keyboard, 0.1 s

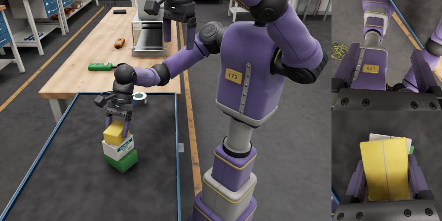R -156 488 590, -18 87 -46, -93 0 36, 49. L 32 209 612, 0 100 0, -69 0 73, 68. Camera 618, 0 57 82, 100 0 0

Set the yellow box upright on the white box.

R> z19
